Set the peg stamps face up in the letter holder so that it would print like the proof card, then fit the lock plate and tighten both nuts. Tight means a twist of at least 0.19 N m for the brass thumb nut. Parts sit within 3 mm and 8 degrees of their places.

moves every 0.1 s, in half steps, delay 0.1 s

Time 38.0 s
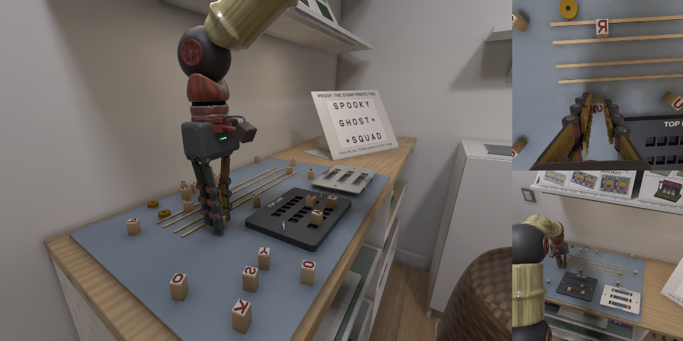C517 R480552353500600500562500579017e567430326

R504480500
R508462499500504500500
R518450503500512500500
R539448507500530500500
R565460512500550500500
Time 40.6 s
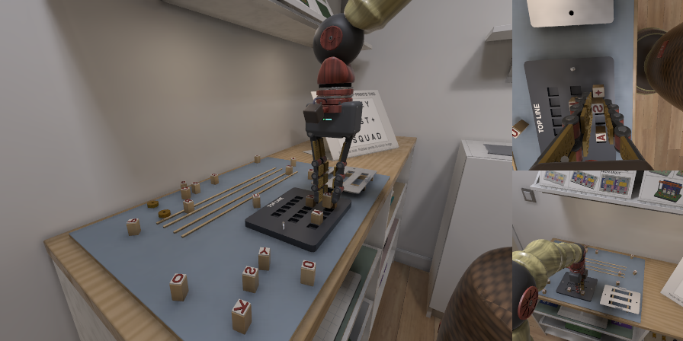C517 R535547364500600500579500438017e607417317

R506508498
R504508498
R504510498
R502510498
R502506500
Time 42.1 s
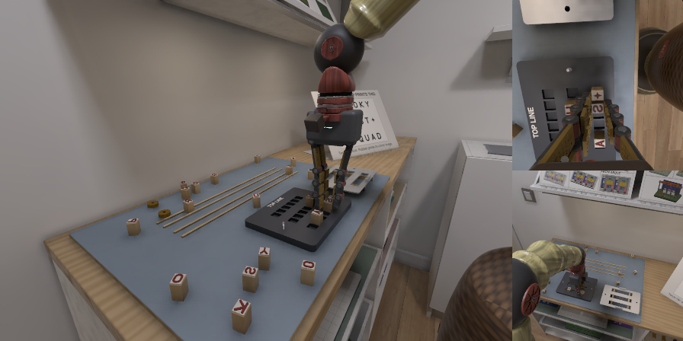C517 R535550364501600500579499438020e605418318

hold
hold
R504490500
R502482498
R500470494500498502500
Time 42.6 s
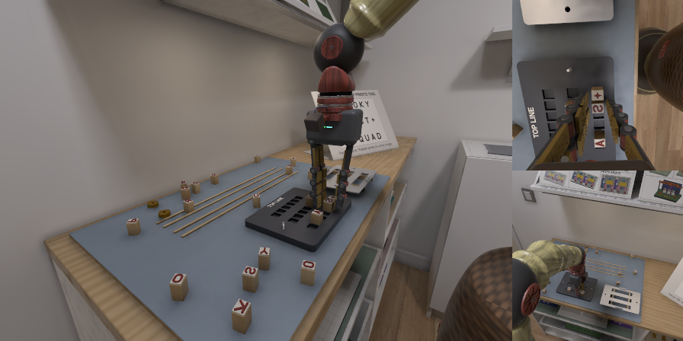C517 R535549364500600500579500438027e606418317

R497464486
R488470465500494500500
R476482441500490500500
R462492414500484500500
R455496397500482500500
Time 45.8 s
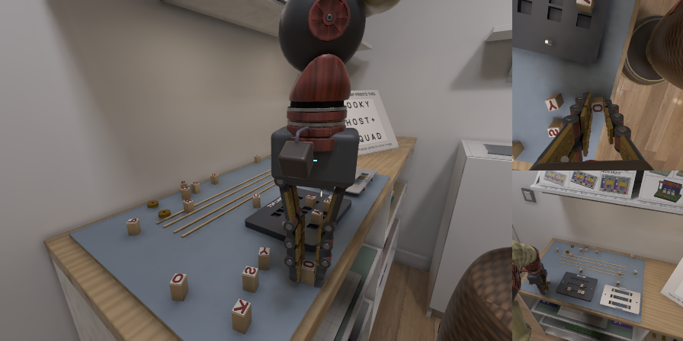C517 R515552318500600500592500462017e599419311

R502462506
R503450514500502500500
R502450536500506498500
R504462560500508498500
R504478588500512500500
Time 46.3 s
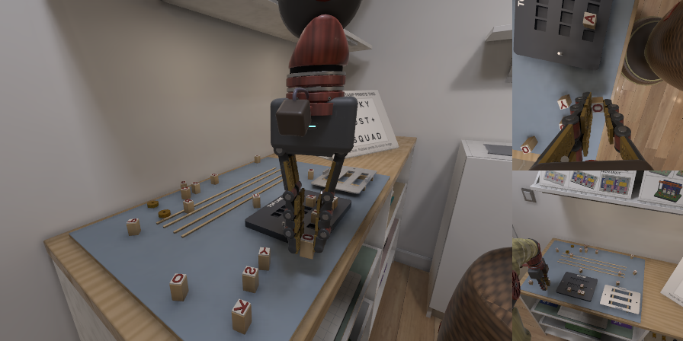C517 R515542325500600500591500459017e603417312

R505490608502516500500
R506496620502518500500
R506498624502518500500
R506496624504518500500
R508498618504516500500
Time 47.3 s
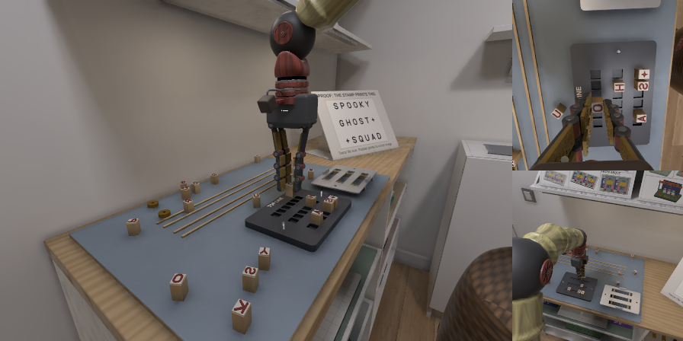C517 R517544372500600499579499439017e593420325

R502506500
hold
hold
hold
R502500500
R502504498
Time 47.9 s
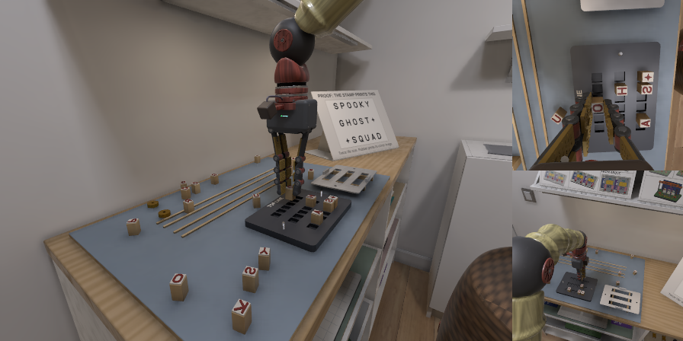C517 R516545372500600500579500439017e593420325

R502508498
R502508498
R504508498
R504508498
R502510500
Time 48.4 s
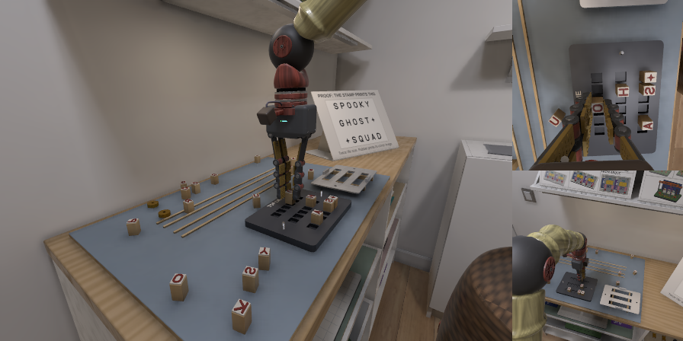C517 R516548372500600500579499439017e591421326

R502510500
R502508500
R502504500
R502502500
hold
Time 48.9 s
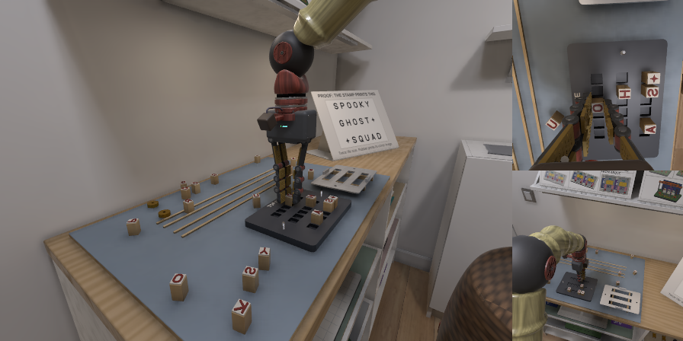C517 R516550372500600500579500439017e590422327

hold
R502500500500500500510
R502498500
hold
hold
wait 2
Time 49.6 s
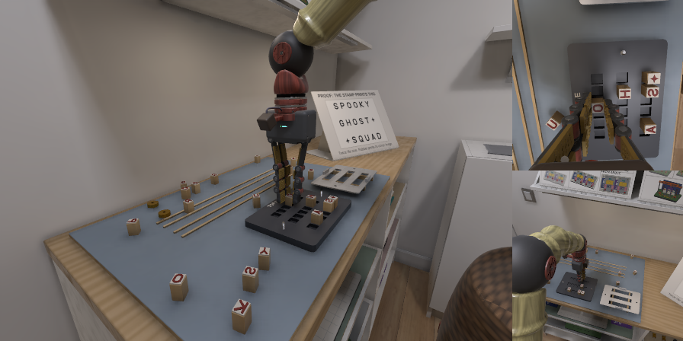C517 R516550372500600500579499439024e590422327

hold
R504494498
hold
hold
hold
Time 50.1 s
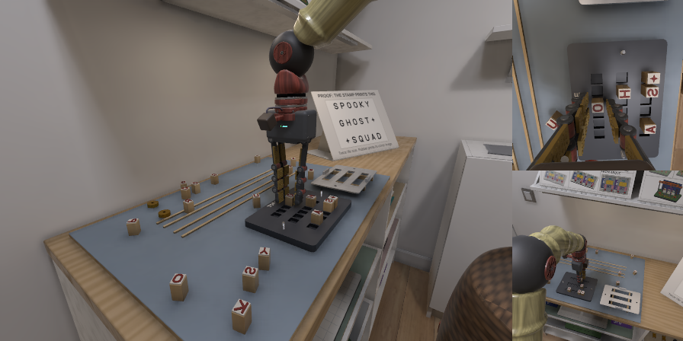C517 R516550372500600500579500439027e591422327

R502490500
R502482498
R500470494
R497464484500498500500
R487470459500492500500
R477482427500488500500
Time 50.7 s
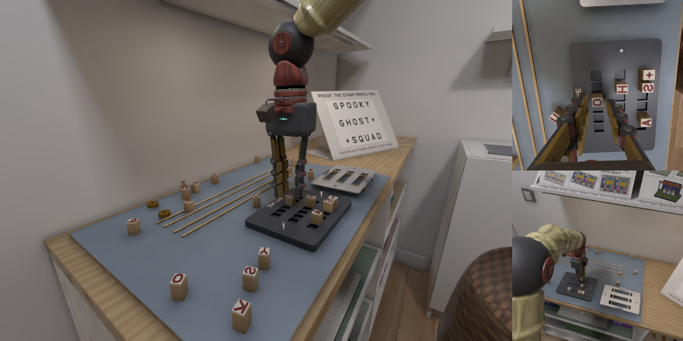C517 R515544368500600500580500440027e593420324

R463492394500484500500
R453494373500480500500
R448496359500476502500
R446496355498476502500
R451498363498478502500
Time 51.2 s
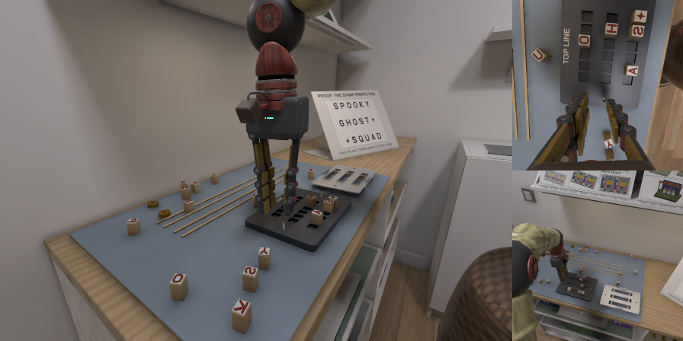C517 R503543337500600501589500455027e591420316

R456500379498480500500
R468504410496486500500
R478504439496490502500
R492504470
R499500488
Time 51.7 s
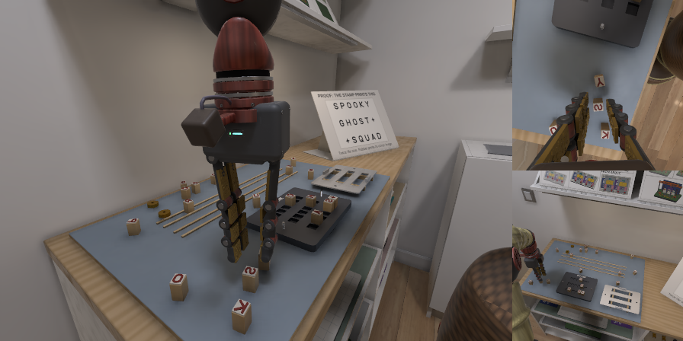C517 R495545316500600501594500466027e585421311

hold
hold
hold
R502504500
R502512500
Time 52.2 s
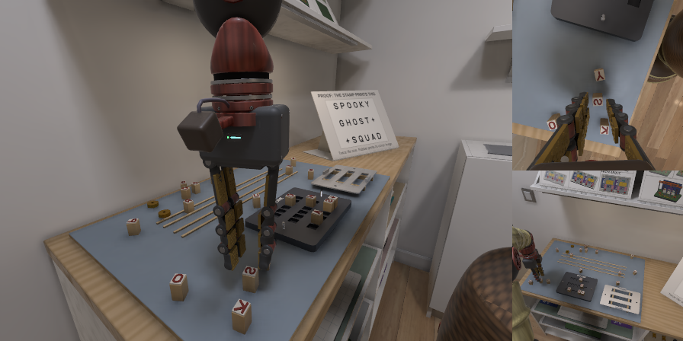C517 R495545316500600500594500466027e585421311

R502518498
R502520498
R504518498
R504516500500500500485
R504510500
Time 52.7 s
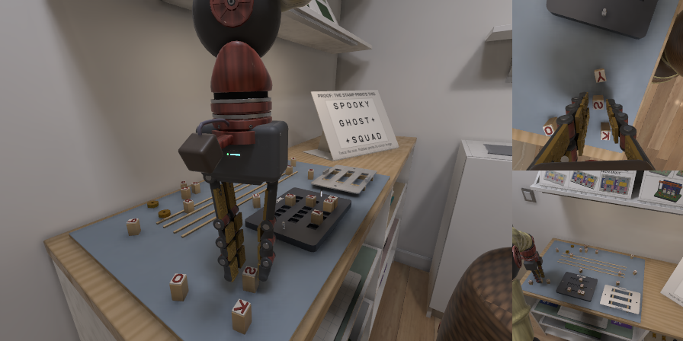C517 R495551316500600500594500466027e582423311

R502506500
R502502498
hold
hold
hold
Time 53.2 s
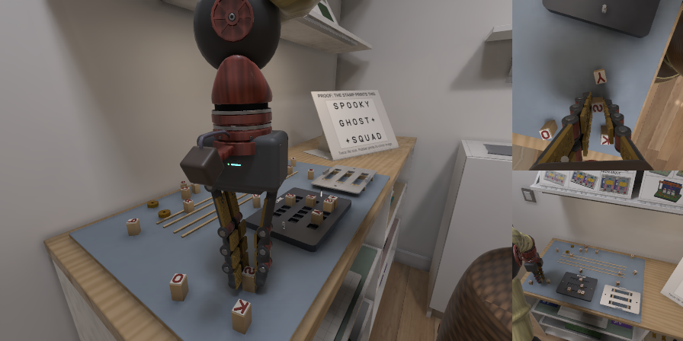C517 R495552316500600500594500466017e582423311

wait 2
R502490500
R504480502
R504462506
R509450513500502500500
R516448533500504500500
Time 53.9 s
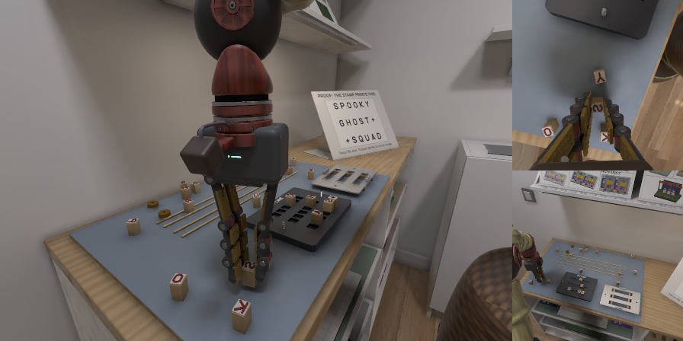C517 R495546317500600500594500465017e585421311

R528458556500508500500
R540476586500512500500
R547488605500516498500
R552496615502516498500
R552496619502516500500
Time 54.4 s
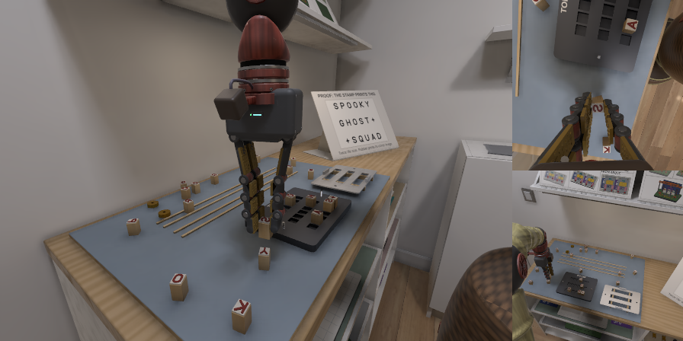C517 R505541338500600499590499456017e593419316

R554496619504516500500
R556496619504518498500
R554498617504518498500
R550500613502516500500
R543504597502514500500
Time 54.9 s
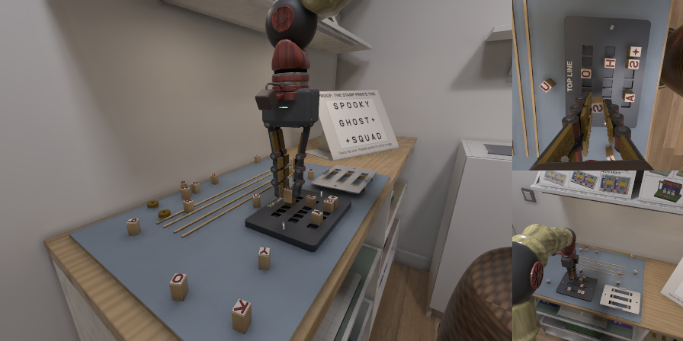C517 R516541365500600499583500444017e596419322

R535508578502510498500
R523516549504506498500
R514520523
R506514506
R504504502
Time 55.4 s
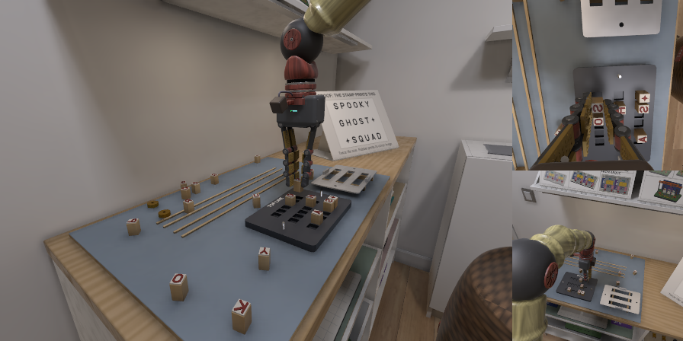C517 R523545380500600500579500439017e595420327

R502500500
hold
hold
hold
hold
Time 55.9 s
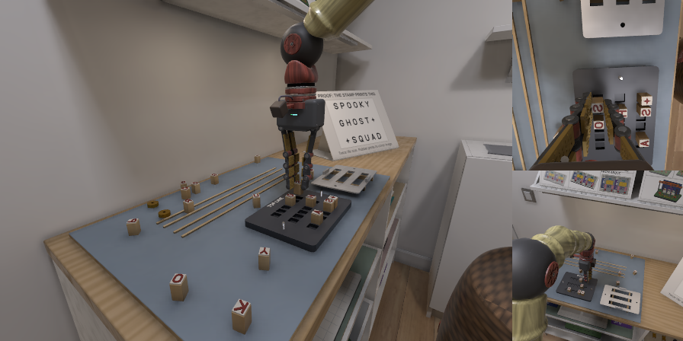C517 R522545380500600500579500439017e595420327

R504498500
R504504500
R502508500
R502510500
R502508500
R504508500
R502508498
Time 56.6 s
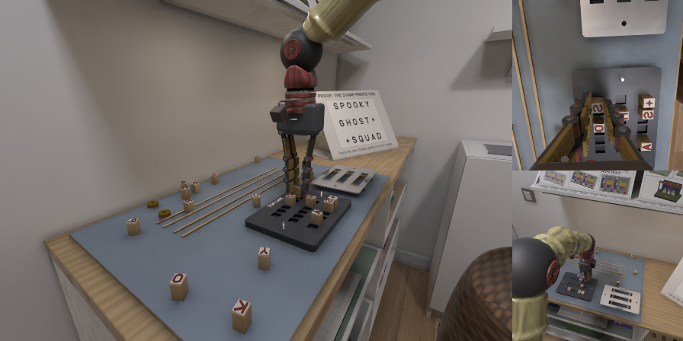C517 R523548380500600500579500439017e593421328

R502508498
R502506500
R502504500
hold
hold
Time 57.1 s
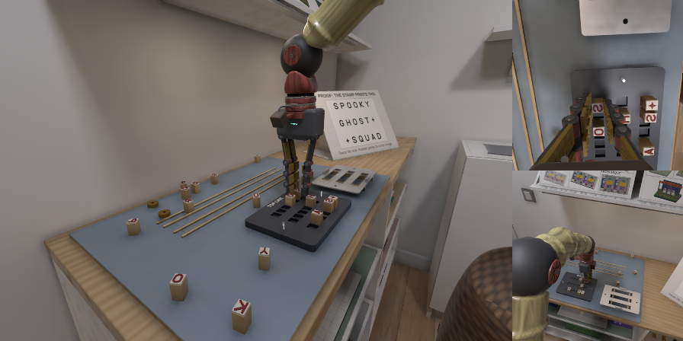C517 R522550380500600500579500439017e593421328

R502500500500502500510
R502498500
R502496500
hold
hold
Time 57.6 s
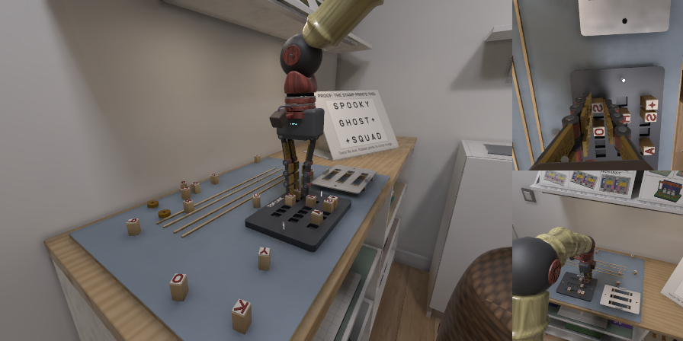C517 R522550380501600500579500438020e592421329

hold
hold
hold
hold
R504490500
R504484500
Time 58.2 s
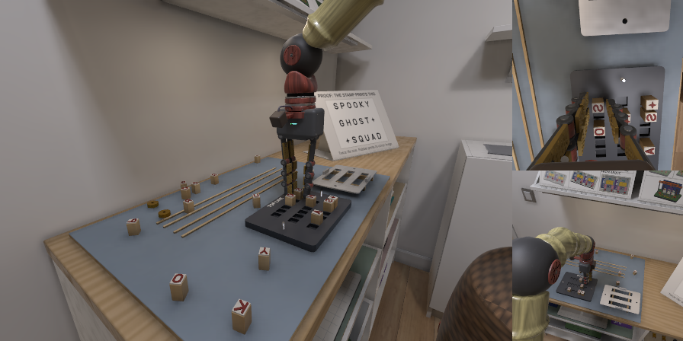C517 R522550380501600500579500438027e593421328

R502470500
R498464500
R485468511
R467484522500498500500
R437494544
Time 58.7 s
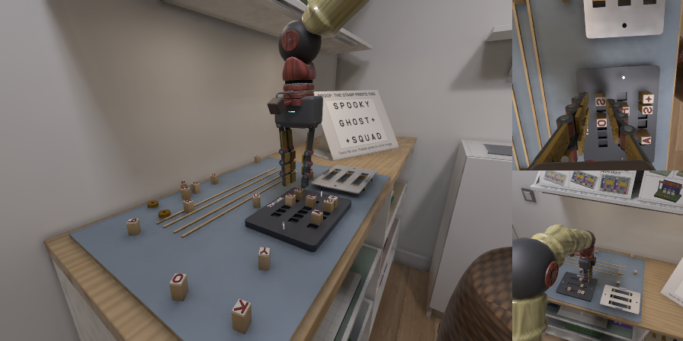C517 R518543383500600500579500439027e592421329

R412496560
R391496573500498500500
R381498580
R373496585500498502500
R375496585500498502500
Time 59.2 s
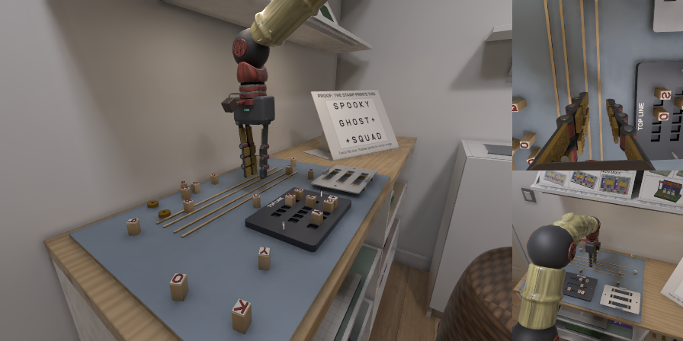C517 R489543403501600499580498440028e570432344

R383498578
R396500569502498504500
R423504551502498504500
R452504533
R477502516
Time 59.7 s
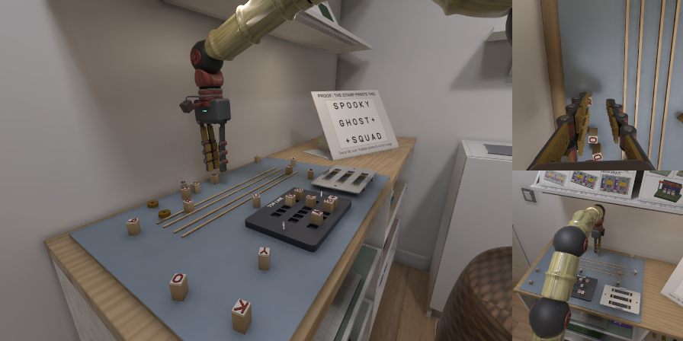C517 R469545416501600499581498441028e552449357

hold
R500496500
hold
hold
hold
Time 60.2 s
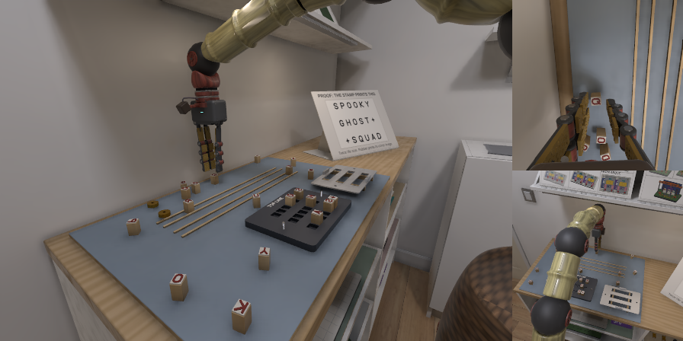C517 R467545417500600500581500441028e551450357

hold
R502502500500498500500
R502510500
R502518502500498500500
R500520502500498500500
R502518500
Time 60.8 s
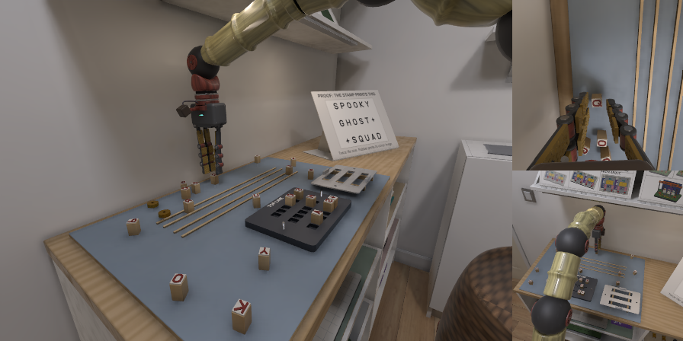C517 R467548418500600500582500442028e550452358

R502516500500498502484
R504510498
R504504500
hold
R502498500
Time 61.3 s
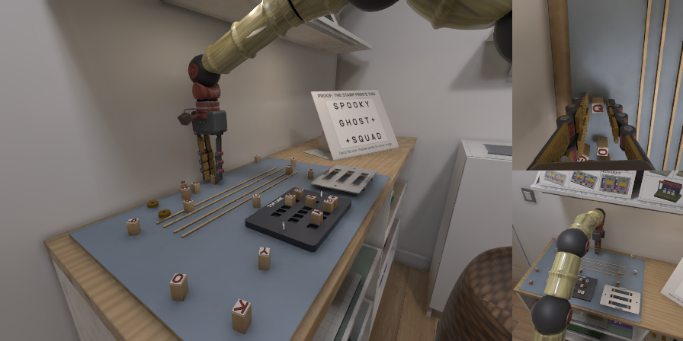C517 R467552418500600500582500443025e550453359

hold
hold
hold
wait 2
R502490498
R504480498
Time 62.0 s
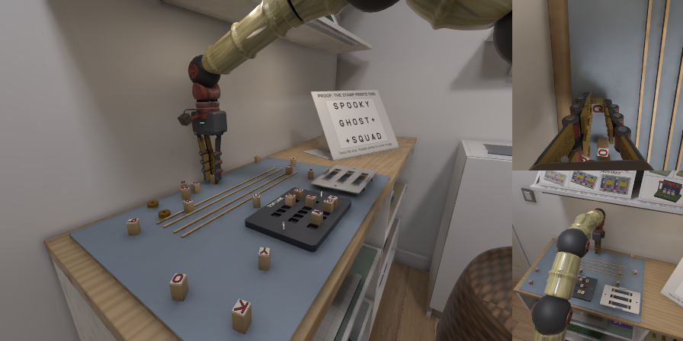C517 R467552418500600500582500443017e550453359

R508460495
R515446489
R532446474
R553458454500502498500
R576474435
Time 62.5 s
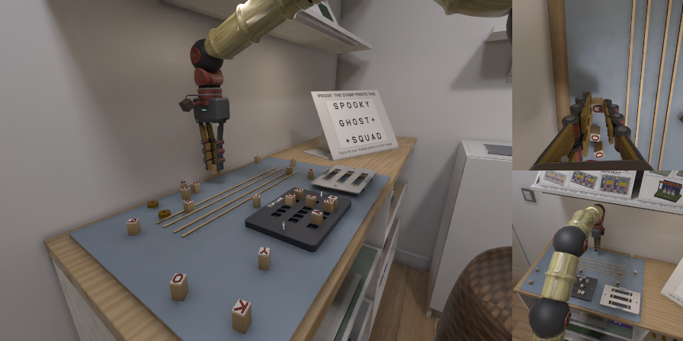C517 R472542413500600500582500443017e556444354

R593484420500502498500
R602494411500502500500
R606496409
R606498411498504498500
R606498411
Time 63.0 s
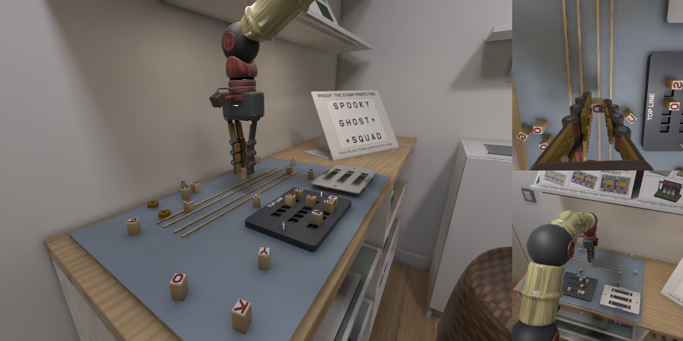C517 R497541391499600501581501441017e577427337

R604496409
R606496409498502498500
R604496411
R601498415498504498500
R585502426
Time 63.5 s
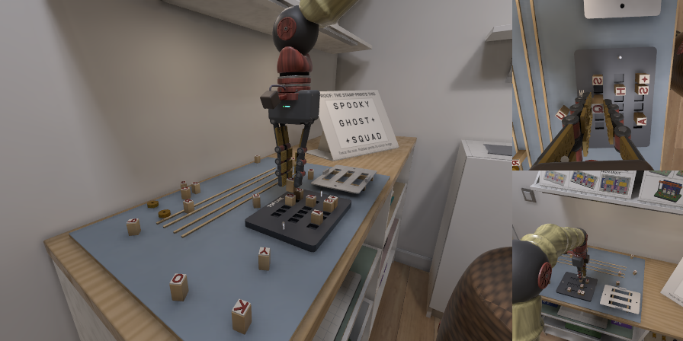C517 R524541367499600501579501439017e600418321

R566508443
R542516465
R523520482
R510514493
R504504498
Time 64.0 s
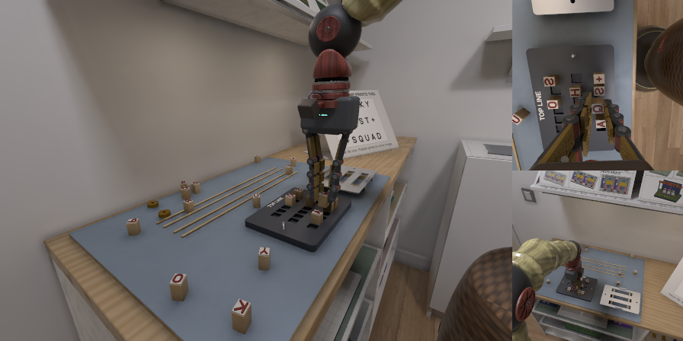C517 R532545360500600500579500439017e607418316

hold
hold
R502500500
R502504500
R504508500
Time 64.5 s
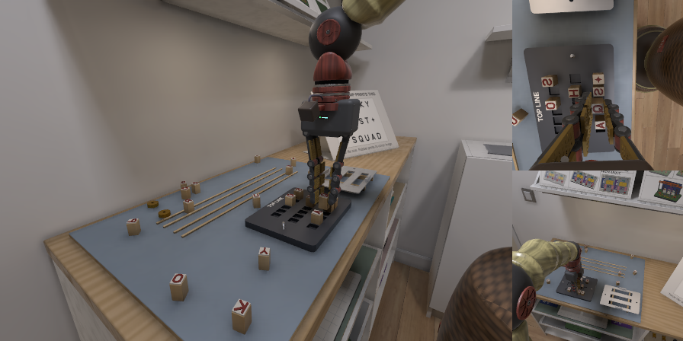C517 R532546360500600500579500439017e607418316

R506508498
R506508496
R504508496
R504508498
R504510500
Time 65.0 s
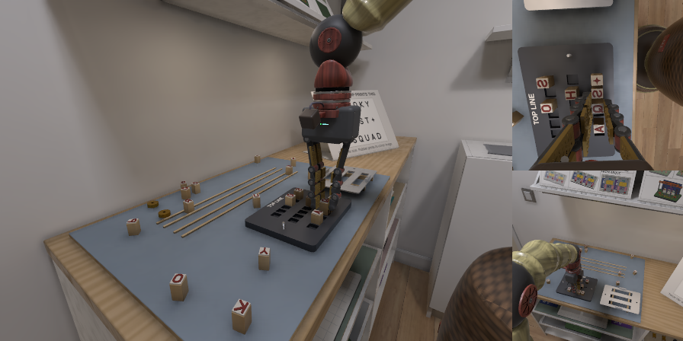C517 R532549360500600500579500439017e606418317

R504510500
hold
R502502500
R502496500
hold
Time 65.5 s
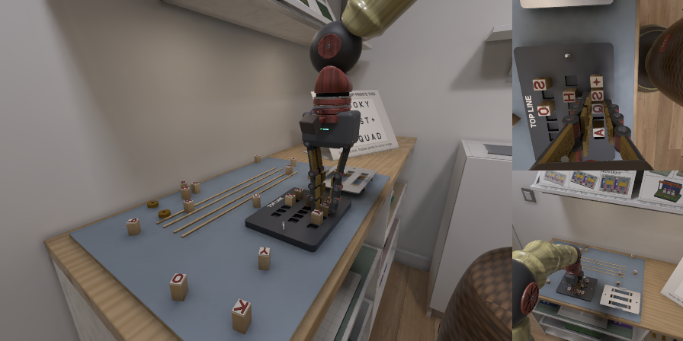C517 R532550360500600500579500439017e605418317

hold
hold
hold
hold
R502498498500500500510
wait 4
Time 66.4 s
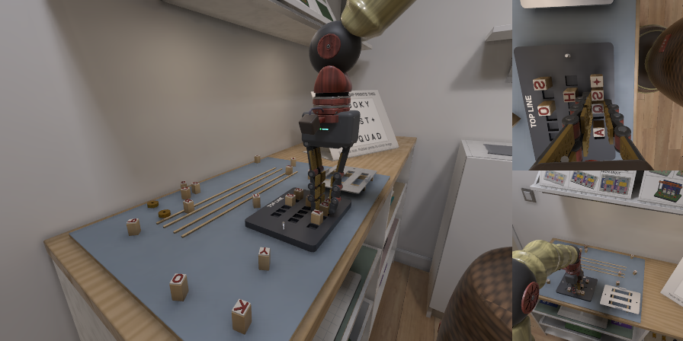C517 R532550360500600500579500439024e605418317

hold
R504496500
hold
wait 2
R502492500
R502484500
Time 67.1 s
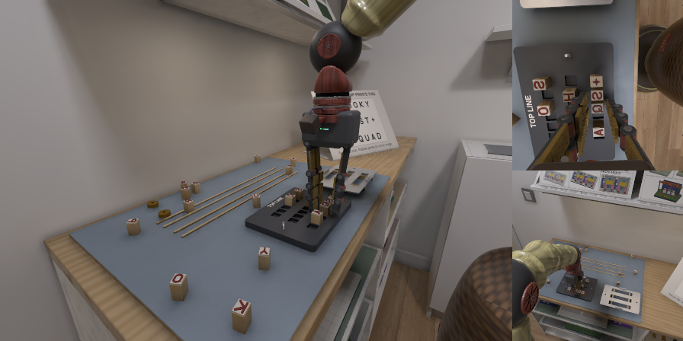C517 R532550360500600500579500439027e605418317

R500470494500496502500
R493464486500488500500
R480468465500470500500
R462482442500450500500
R444492414500426500500
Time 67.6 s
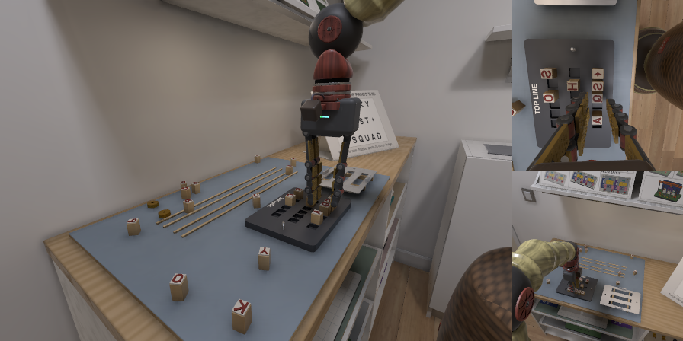C517 R529544355500600500587500450027e607417315

R429496397500408500500
R422496385498396500500
R420498381498394500500
R420498379496392500500
R420498379496394500500
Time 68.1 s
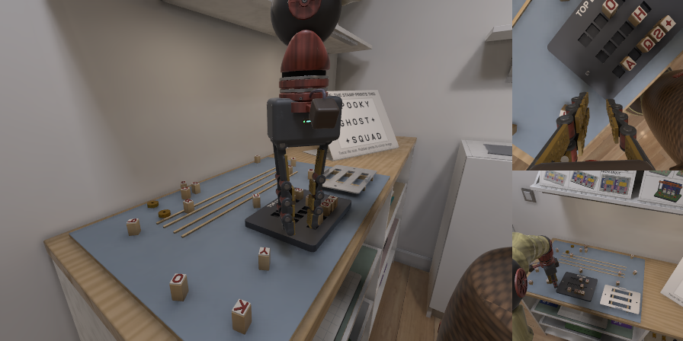C517 R509544325501600501592499539027e596419312

R426498387496400500500
R433498398496412502500
R451502425496434502500
R469504450498454502500
R486504477498476502500
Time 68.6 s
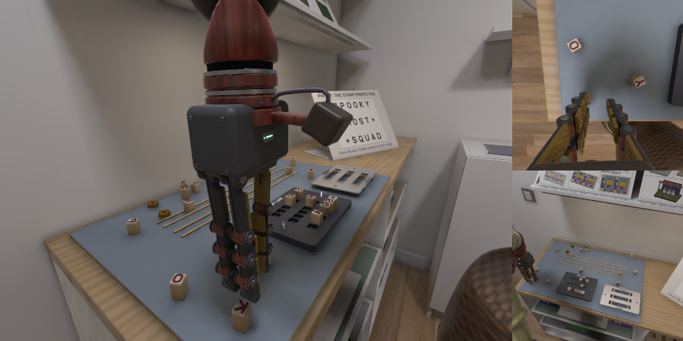C517 R494544304501600501550499586027e584422307

R495500490
hold
R502498500498500500500
hold
R502498498500500500500
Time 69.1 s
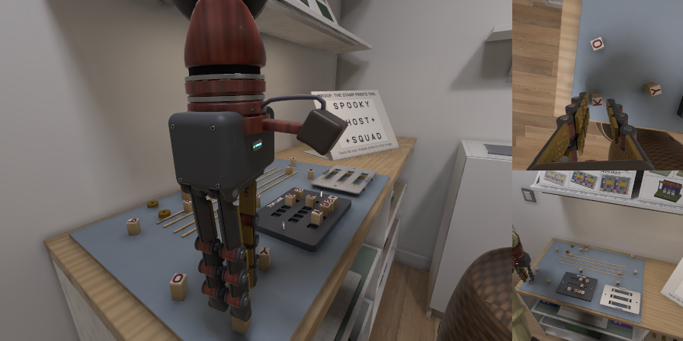C517 R493545302500600500544500590027e583422307

hold
hold
R504504500
R504512500
R504518500
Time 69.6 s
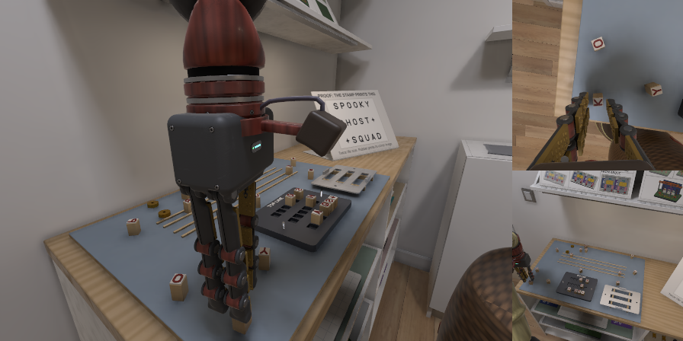C517 R493546302500600500544500590027e583422307

R504518498
R504518498
R504516498500500500484
R502510500
R502506500
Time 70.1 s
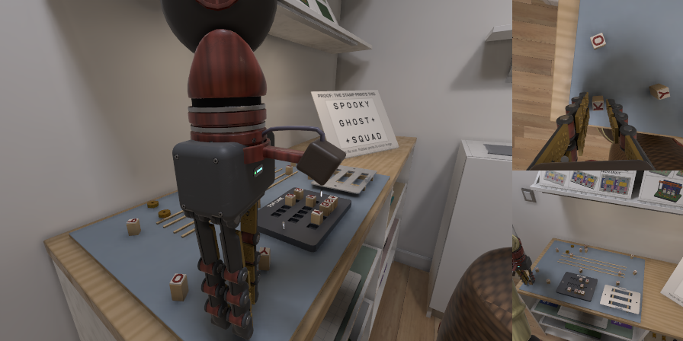C517 R493551301500600500544500590027e580424307

hold
R504498500
hold
hold
hold
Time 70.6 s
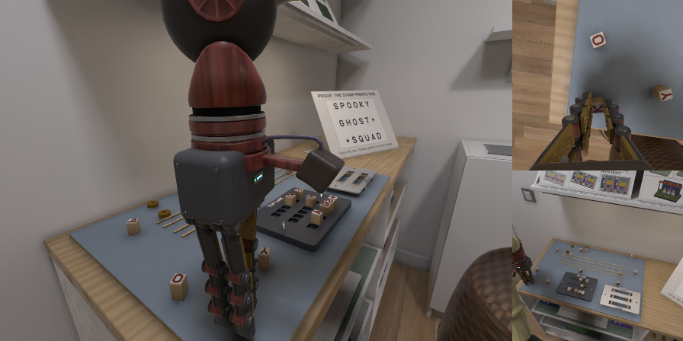C517 R493552302500600500544500590017e580424307

hold
R504490500
R504480500
R504462506500496502500
R507450516500490500500
R513448541500474500500
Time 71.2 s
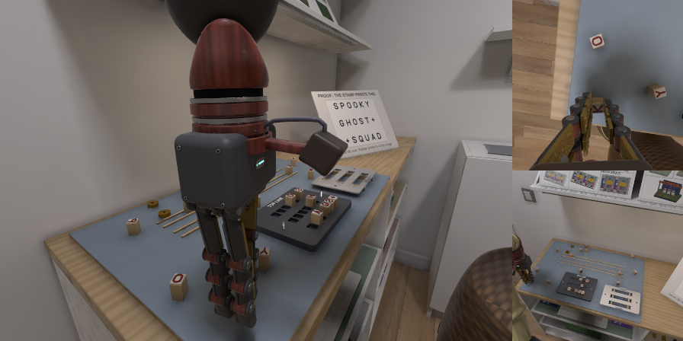C517 R494545304500600500539500592017e584422307

R521458569500456500500
R531476602500436498500
R538488626502422498500
R541496640502412500500
R544498643502410500500
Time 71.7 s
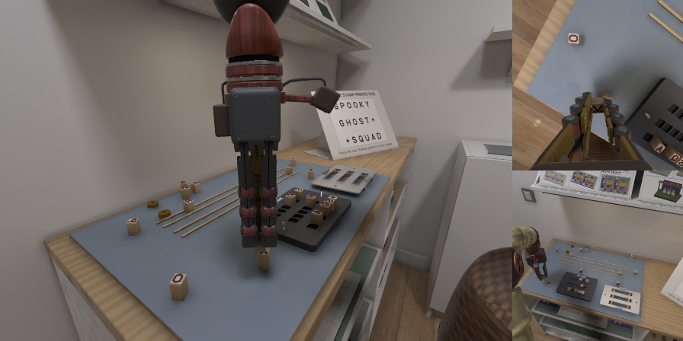C517 R502541333500600498478501598017e591420314

R542498642502410500500
R539498636504414500500
R534502616504426500500
R528508592504442500500
R520514557504462500500
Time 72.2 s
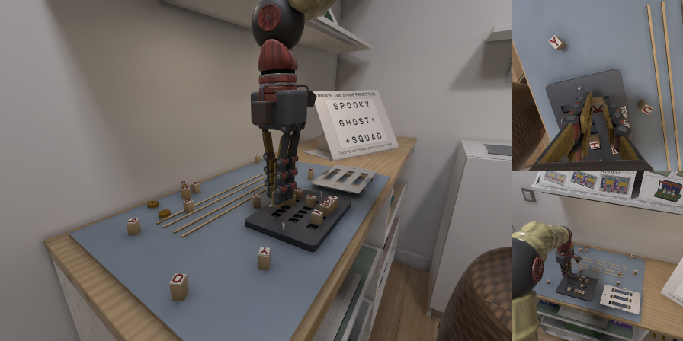C517 R509541360500600499427501569017e592420322

R512520529504480500500
R505514510502492500500
R502506502
hold
hold
